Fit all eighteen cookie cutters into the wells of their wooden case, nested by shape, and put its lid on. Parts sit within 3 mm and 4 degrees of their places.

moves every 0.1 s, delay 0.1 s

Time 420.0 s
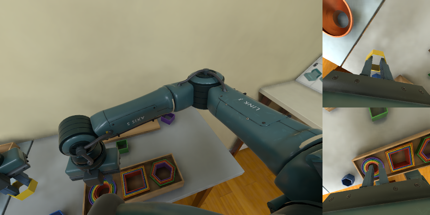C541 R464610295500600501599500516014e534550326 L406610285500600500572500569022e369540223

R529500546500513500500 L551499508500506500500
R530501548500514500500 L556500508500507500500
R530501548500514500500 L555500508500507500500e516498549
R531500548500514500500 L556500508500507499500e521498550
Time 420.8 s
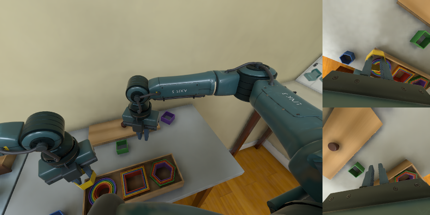C541 R489610334500600500597500477014e564548328 L451609292500600500584500553022e386542263

R530500547500514500500 L556500508500507499500
R530499548500514500500 L557500508500507499500
R529500547500514500500 L555499508500507499500
R527502542500512500500 L556499509500507499500
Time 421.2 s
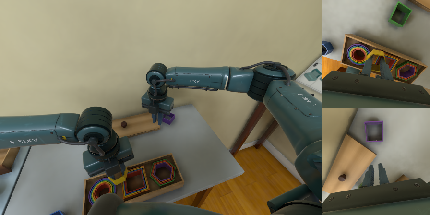C541 R501610354500600500591500458014e571548326 L474609296500600499590500544022e405544279

R523505535500510500500 L554500508500507500500
R516508525500507500500 L549501507500507500500
R510509516501505500500 L542502506500506499500
R503508507 L529503504501504499500
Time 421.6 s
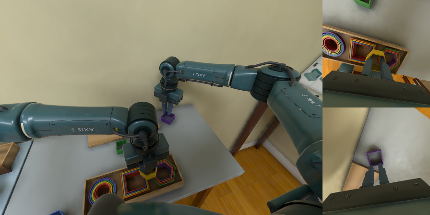C541 R510613367499600499584500446014e572549326 L495609299500600499594501535022e424545288

R500506502 L517504503
L508505502
R500501500 L503506501
L500505500
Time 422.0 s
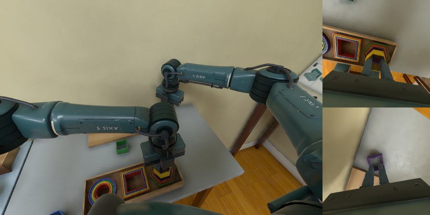C541 R510615368500600500584500446014e572549326 L502611301500600500595500533022e429547289

hold
L499501500
hold
hold
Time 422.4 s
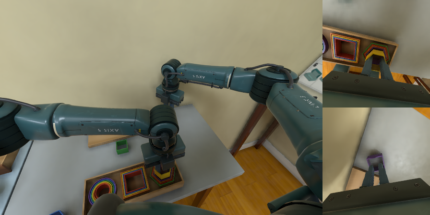C541 R510615368500600500584500446014e572549326 L502612301500600500595500533022e428547289

hold
R500504500 L500502501
R500508500 L500505501499501500500
R500511500 L500508501
R499512500 L500509500
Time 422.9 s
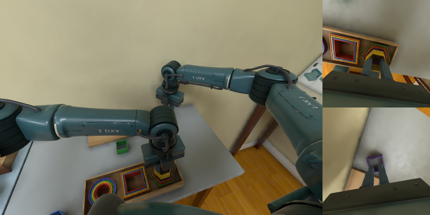C541 R511617368500600500584500446014e572551326 L502614301500600499595500532022e428548289

R499512500 L500512500
R500512500 L501514500
R501510500 L501514500
R500507500 L500511500
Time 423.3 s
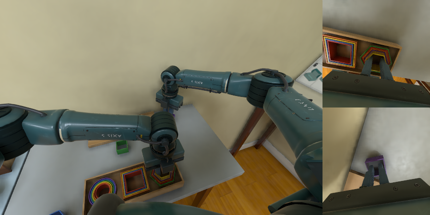C541 R510622368500600500584500446014e571553326 L502619301500600499595500532022e429551288

R500504500 L500507500
R500503500500500499516 L500503500500500500490
R500503500 L500501500500500500490
R500502500 L500501499500500500491
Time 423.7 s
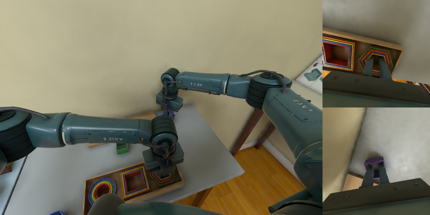C541 R510624368500600500584500446024e570553326 L502621301500600499595500532012e429552288

hold
L500500500
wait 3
L500500500500500500505
hold
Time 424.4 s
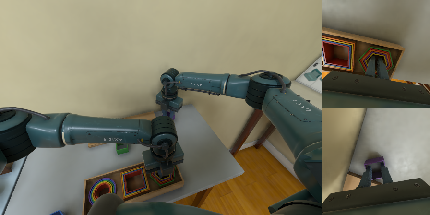C541 R510624368500600500584500446025e570553326 L502621301500600499595500532008e429552288

hold
R500497500 L500495500500500500497
R500492500 L500488500
R500483500 L500481500
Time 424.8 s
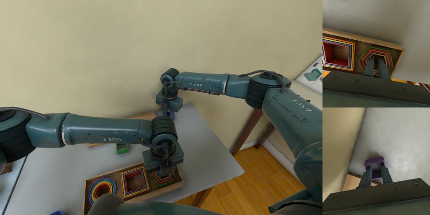C541 R511623368501600500584499446025e570553326 L502620301500600499595500532010e429551288

R500477499500499501500 L498477499500500500490
R498474496500498500500 L491478496500499500500
R496476491500497500500 L483484493
R492481481500493500500e505489500 L472491488500499500500
